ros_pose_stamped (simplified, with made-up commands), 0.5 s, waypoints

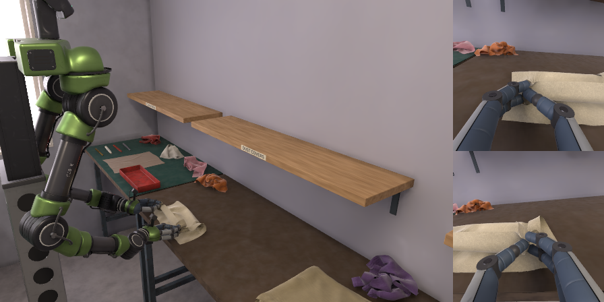R 381 -117 817, 98 3 -19, 3 -100 0, 0, tips 0 -8 145, 12 3 148, -12 5 147. L 400 116 815, 97 -14 -19, -15 -99 0, 0, tips 0 0 144, 12 -6 147, -12 -14 143. Base. Camera -158 -1298 1607, 52 78 -33, 83 -56 0
right_pose: {position: {x: 0.3806, y: -0.1170, z: 0.8168}, orientation: {x: -0.771, y: -0.015, z: -0.636, w: 0.009}}
right_gripper: {position: 0.0000}
right_thumb: {thumb_x: 0.0000, thumb_y: -0.0082, thumb_z: 0.1452}
right_index: {index_x: 0.0115, index_y: 0.0033, index_z: 0.1476}
right_middle: {middle_x: -0.0115, middle_y: 0.0046, middle_z: 0.1467}
left_pose: {position: {x: 0.4003, y: 0.1162, z: 0.8150}, orientation: {x: 0.769, y: -0.057, z: 0.635, w: 0.047}}
left_gripper: {position: 0.0000}
left_thumb: {thumb_x: 0.0000, thumb_y: -0.0002, thumb_z: 0.1436}
left_index: {index_x: 0.0115, index_y: -0.0059, index_z: 0.1474}
left_middle: {middle_x: -0.0115, middle_y: -0.0136, middle_z: 0.1428}
base: {forward: 0.0000, left: 0.0000, turn_left: 0.000}

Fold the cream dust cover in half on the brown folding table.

right_pose: {position: {x: 0.3710, y: -0.1198, z: 0.8132}, orientation: {x: -0.767, y: -0.014, z: -0.641, w: 0.007}}
right_thumb: {thumb_x: 0.0000, thumb_y: 0.0176, thumb_z: 0.1308}
right_index: {index_x: 0.0115, index_y: -0.0182, index_z: 0.1352}
right_middle: {middle_x: -0.0115, middle_y: -0.0152, middle_z: 0.1359}
left_pose: {position: {x: 0.3912, y: 0.1203, z: 0.8122}, orientation: {x: 0.763, y: -0.053, z: 0.643, w: 0.045}}
left_thumb: {thumb_x: 0.0000, thumb_y: -0.0200, thumb_z: 0.1312}
left_index: {index_x: 0.0115, index_y: 0.0173, index_z: 0.1355}
left_middle: {middle_x: -0.0115, middle_y: -0.0090, middle_z: 0.1410}
base: {forward: 0.0002, left: 0.0000, turn_left: 0.000}
